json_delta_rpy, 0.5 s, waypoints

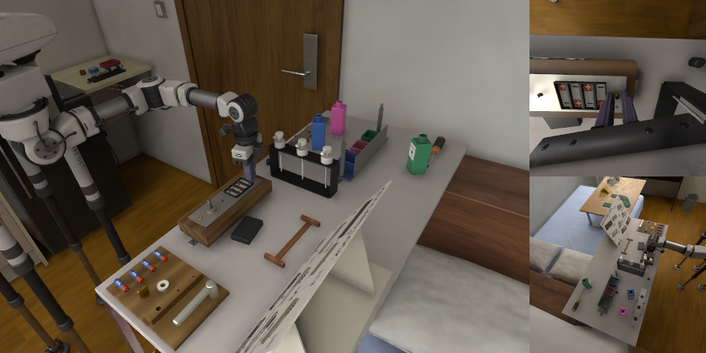R 739 253 61, 0 0 -100, 2 100 0, 13. Base. Camera 1139 -515 679, -34 73 -59, 93 37 -7

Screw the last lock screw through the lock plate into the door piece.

{"arm": {"position": {"x": 0.9, "y": 0.4, "z": 1.4}, "rotation": {"roll": 0.1, "pitch": 0.0, "yaw": 40.3}}, "base": {"forward": -0.1, "left": 0.0, "turn_left": 0.0}}
